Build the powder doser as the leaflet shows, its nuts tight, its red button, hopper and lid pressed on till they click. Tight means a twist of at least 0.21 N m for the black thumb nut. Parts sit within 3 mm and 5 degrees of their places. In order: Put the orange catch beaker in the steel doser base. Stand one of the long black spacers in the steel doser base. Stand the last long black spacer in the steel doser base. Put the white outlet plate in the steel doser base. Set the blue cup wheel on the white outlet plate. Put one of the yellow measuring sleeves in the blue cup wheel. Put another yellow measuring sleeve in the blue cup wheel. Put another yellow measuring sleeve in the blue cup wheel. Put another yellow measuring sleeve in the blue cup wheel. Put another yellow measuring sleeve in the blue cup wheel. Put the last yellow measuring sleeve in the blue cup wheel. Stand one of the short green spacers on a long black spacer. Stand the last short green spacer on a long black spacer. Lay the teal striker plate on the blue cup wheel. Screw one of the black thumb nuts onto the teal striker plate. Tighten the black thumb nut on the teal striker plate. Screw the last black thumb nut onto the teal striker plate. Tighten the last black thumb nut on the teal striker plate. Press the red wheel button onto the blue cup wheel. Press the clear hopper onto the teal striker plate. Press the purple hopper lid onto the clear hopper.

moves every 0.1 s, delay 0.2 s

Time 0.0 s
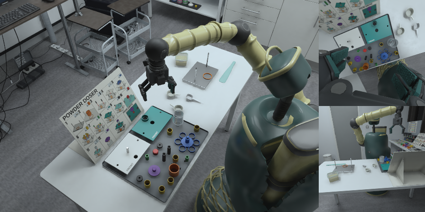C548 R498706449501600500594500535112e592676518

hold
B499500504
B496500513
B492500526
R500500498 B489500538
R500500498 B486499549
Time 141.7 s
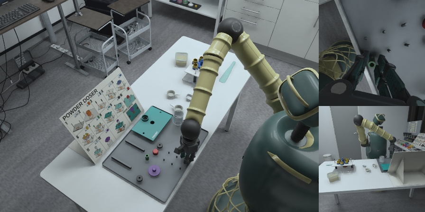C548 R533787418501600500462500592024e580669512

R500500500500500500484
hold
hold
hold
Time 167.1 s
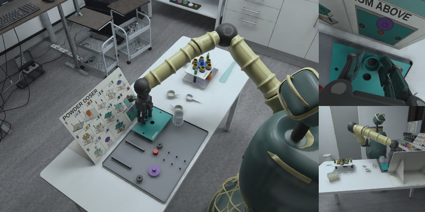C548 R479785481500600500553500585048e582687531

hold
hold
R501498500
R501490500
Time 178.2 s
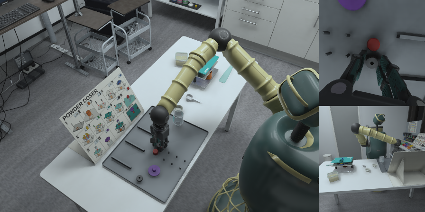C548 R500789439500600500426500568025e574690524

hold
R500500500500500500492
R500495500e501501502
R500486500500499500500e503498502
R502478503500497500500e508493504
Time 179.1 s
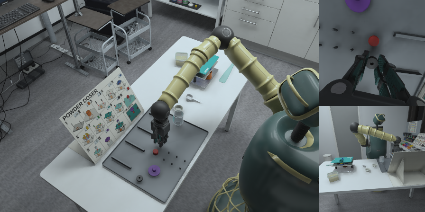C548 R501779442500600500421500562025e581686529

R519473538500485499500e535500528
R519474539501485500500e536501528
R519477539501486500500e536503526
R520483540501486499500e536506526
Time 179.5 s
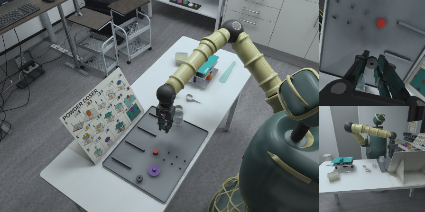C548 R509767457500600500410500543025e596686542

R522491542501485499500e537510526
R522495545500484499500e539513527
R523495547500484499500e541515526
R523495548501484499500e542515524
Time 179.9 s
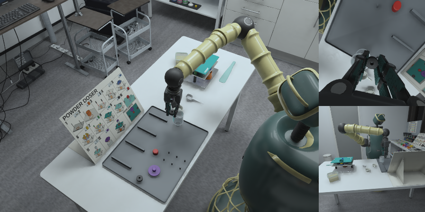C548 R518760476500600500402500521025e613691554

R524495547501484500500e541516521
R524495547501484500500e542516519
R523495547501485499500e541516517
R523495547501485499500e540516515
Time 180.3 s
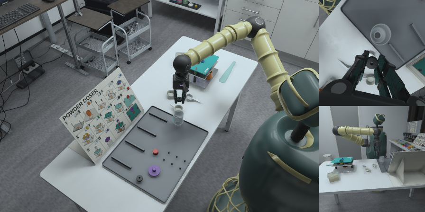C548 R529758497500600500400500496025e633698564

R523495547501484500500e540517513
R523495547501484500500e539517511
R523495548501484499500e538517509
R523495547501484499500
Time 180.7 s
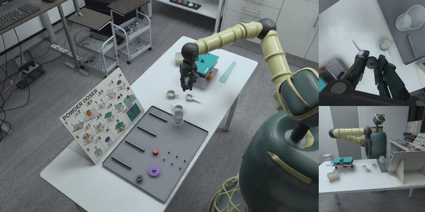C548 R540756518499600500404499472025e651706570

R524494547501484499500
R523494546501485500500
R521495545500485500500e530516503
R518496538500487499500e522516503
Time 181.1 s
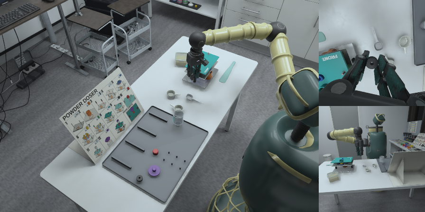C548 R550754539500600500414500449025e667712572

R513497527501491499500e515509501
R508498515501495500500
R502498506501498500500
R500499501
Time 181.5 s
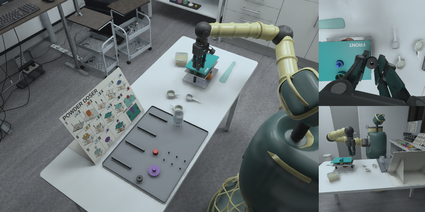C548 R558752554500600499424500436025e675717572

hold
hold
hold
hold
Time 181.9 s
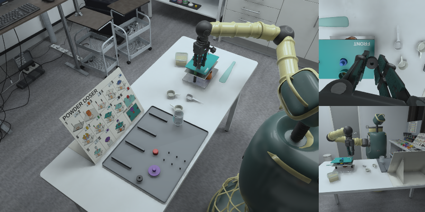C548 R558752555500600500424500435025e675717572

R499499499
hold
R499500499
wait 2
R497503504
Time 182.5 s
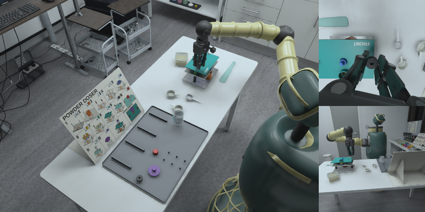C548 R558752554500600500424500435025e675717572

R494507509
R494510509
R495509506500500500500
R498507502
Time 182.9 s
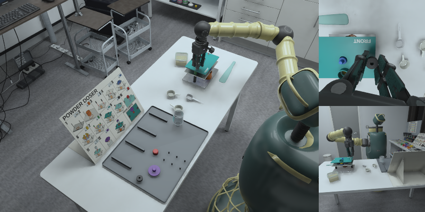C548 R556755557500600500424500435025e674717573

R499507500
R500507500
R500507500
R500504499
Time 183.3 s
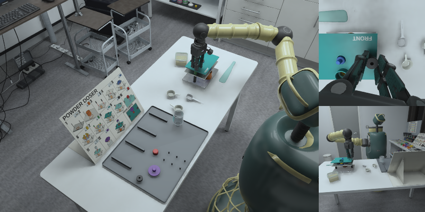C548 R555759558500600500424500435025e673718573

hold
hold
R500502499500521500500
R500502499500543500500e500499500
R500502499500550500500
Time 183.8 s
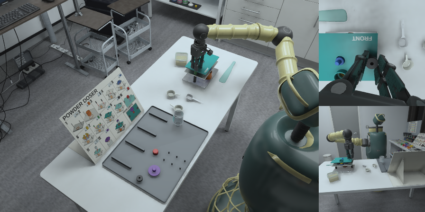C548 R555759558500600500421500438025e674718573

R500502499499550500500
R500502499500551500500e500497499
R500502499500551500500
R500502499499550500500
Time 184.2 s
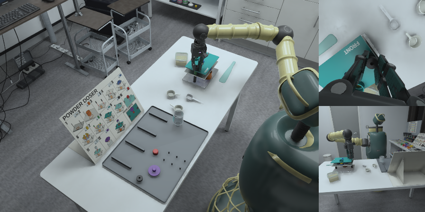C548 R555759558500600500400500509025e674716572

R500502499499550500500e501497499
R500502499500551500500
R500502499500551500500e500497499
R500502499499551500500
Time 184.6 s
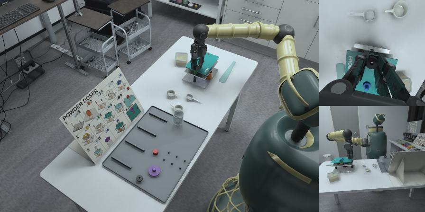C548 R555759558501600500435500576025e674714572

R500502499499551500500
R500502499500550500500e501496499
R500502499500550500500
R500502499499551500500
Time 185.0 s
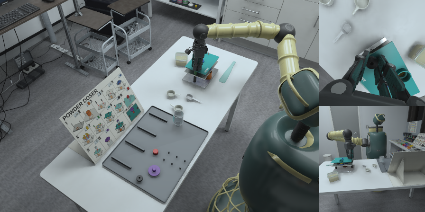C548 R555759558501600500507500600025e675712571

R500502499500551500500e500495498
R500502499500550500500
R500502499499550500500e501497499
R500502499499551500500
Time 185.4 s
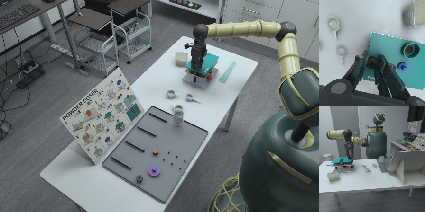C548 R555759558501600500574499567025e675709570

R500502499500551500500e501495498
R500502499500551500500
R500502499499550500500e501494498
R500502499500550500500
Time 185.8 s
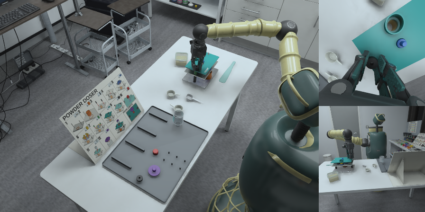C548 R555759558501600500600499496025e675706569

R500502499500551500500e501494498
R500502499500549500500
R500502499500533501500
R500502499500513500500
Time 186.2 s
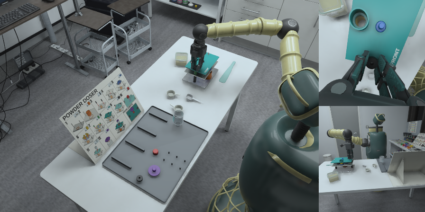C548 R555759558501600500569499428025e675703568

R500502499500503500500
hold
R500502499500499500510
R500502499500483500500e500507502
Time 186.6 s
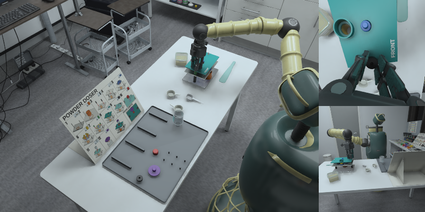C548 R555759558501600500553500415025e675702568

R500501499500462500500
R500500500500451500500e500508503
R499498499500449500500
R499500499500449500500e499508503
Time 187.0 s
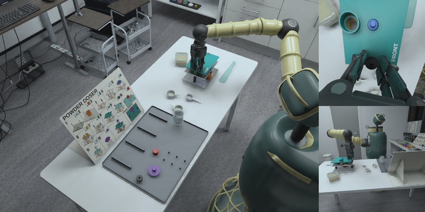C548 R555760558501600500581499442035e675705569

R500500500500449500500
R500500500500450500500e500508503
R500499499500450500500
R500500499500449500500e499506502
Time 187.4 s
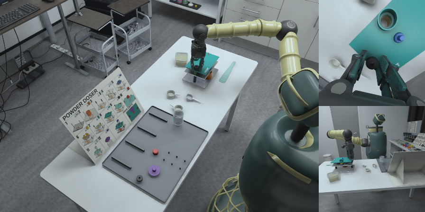C548 R555760558501600500599499516035e675708570

R500500499500449500500
R500500500500449500500e499506502
R500499500500449500500
R500500500500450500500e499506502
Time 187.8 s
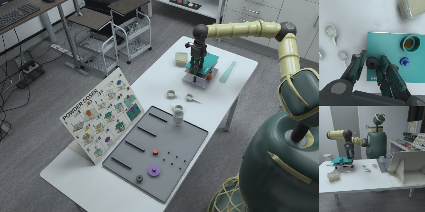C548 R555760558501600499558500581035e675711571

R499500499501450500500
R500500499501449500500e499507502
R500499499500449500500
R500500500500449500500
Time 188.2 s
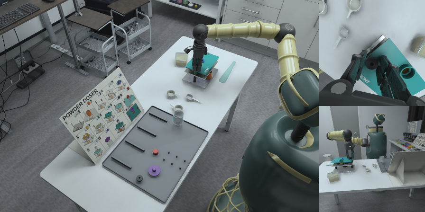C548 R555760558501600500484500599035e674713571

R500499499500449500500e499506502
R500499499500450500500
R500500500500450500500
R500500500500449500500e499507502
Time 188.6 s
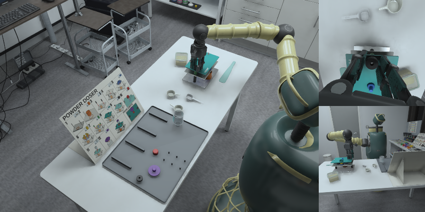C548 R555760558501600500419501558035e674716572

R499500499500449500500
R500500500500449500500
R500499499500449500500e500504501
R500499499500450500500
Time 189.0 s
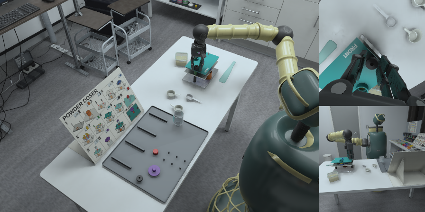C548 R555760558501600500401501484035e674717573

R500500500500450500500e499508502
R500500500500449500500
R500500499500450500500
R500499499500467500500
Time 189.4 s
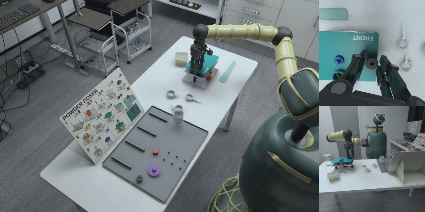C548 R555760558501600500442500419035e673720573

R500499500500489500485
R500500500500516500500
R499500499500538500500e500499500
R499500500500549500500
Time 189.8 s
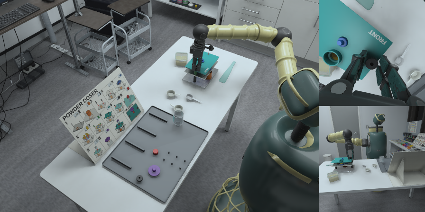C548 R555760558501600500473500404025e673720573

R499500500500551500500
R500500500500551500492e501497499
R500500500500552500500
R500500500500551500500e500497499
